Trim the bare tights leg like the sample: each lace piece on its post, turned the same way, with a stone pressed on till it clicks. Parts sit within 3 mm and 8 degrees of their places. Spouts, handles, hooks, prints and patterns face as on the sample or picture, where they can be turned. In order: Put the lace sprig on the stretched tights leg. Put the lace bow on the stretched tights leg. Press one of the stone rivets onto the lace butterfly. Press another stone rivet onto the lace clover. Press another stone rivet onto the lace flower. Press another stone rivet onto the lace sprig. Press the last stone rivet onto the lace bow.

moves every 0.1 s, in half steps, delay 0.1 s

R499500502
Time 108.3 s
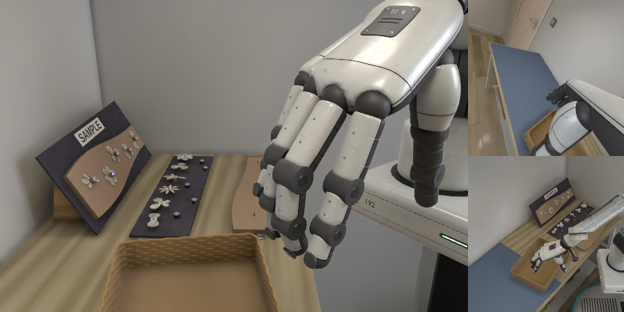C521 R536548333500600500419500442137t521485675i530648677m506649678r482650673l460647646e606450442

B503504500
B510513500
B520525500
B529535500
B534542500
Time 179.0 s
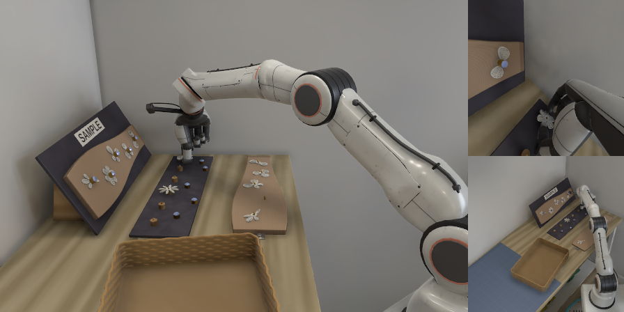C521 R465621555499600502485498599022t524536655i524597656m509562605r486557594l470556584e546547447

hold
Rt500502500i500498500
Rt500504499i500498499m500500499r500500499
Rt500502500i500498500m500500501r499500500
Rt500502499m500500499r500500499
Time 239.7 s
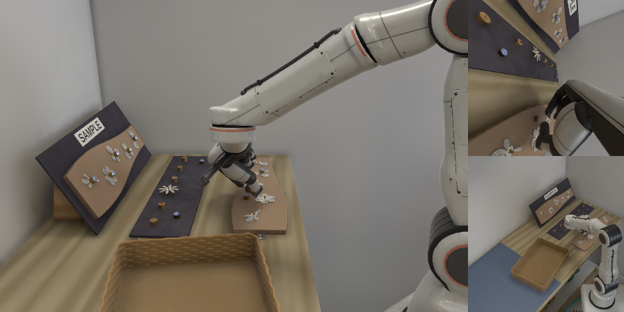C521 R511612485545583533444498583008t525545654i525588657m509562603r486557593l470556583e586508399

R506498499483484522500
R506498502483484522500
R506498502484484520500
R507500501482484519500
R504498501482486516500
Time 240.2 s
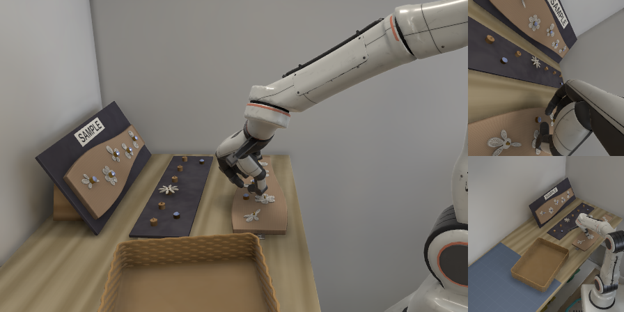C521 R511613485524594525432498573008t525545655i525588657m509561605r486557594l470556584e597507393

R503498502483488515500
R503500502486488515500
R504500501486488515500
R504500501486490512500
R503500502486490512500
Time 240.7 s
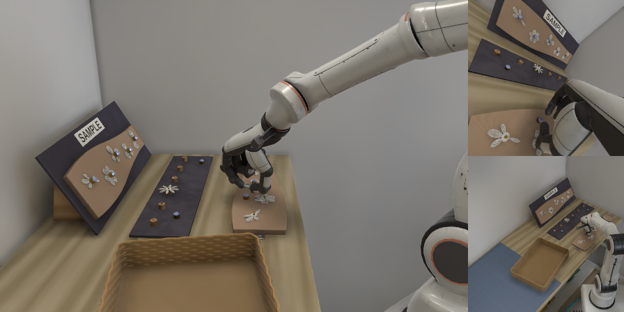C521 R511613485508599513423498564008t525545655i525588657m509561605r486557594l470556584e600507391

R502502501486490512500
R500500500488490509500
R500498500491492505500
R500498500493496505500
hold
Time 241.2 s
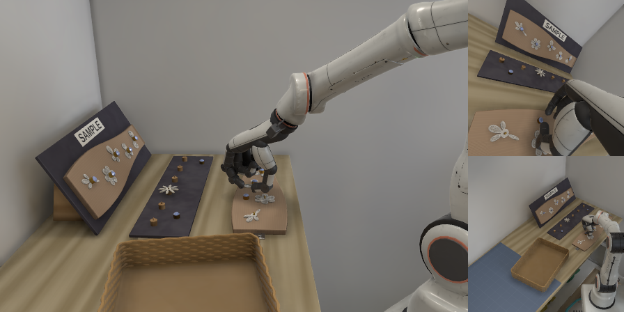C521 R511613485499600503418498557008t525545655i525588657m509561605r486557594l470556584e598507393

hold
hold
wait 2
R498500499
hold
R500500497
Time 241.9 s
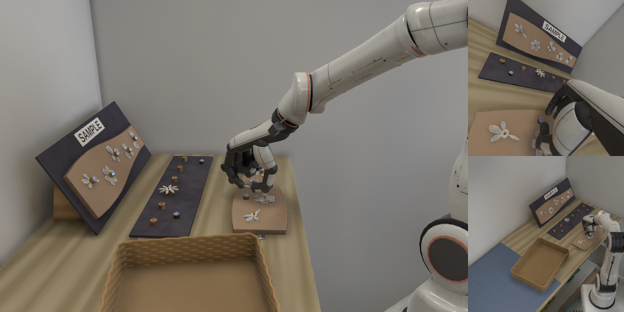C521 R511613485498600501418498557008t525545655i525588657m509561605r486557594l470556584e597507393

hold
hold
hold
R497502500
R496508502
R496516502
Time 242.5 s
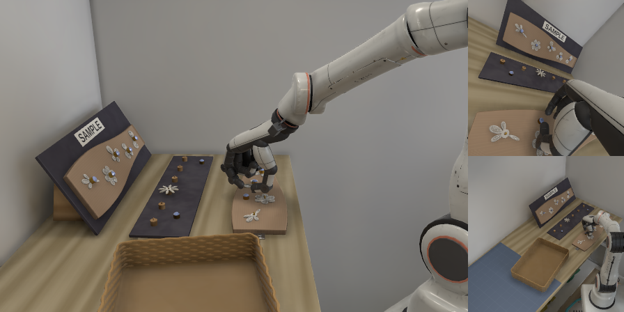C521 R511614485498600501418498557008t525545655i525588657m509561605r486557594l470556584e597507394

R497520500
R497516500
R498512499
hold
hold
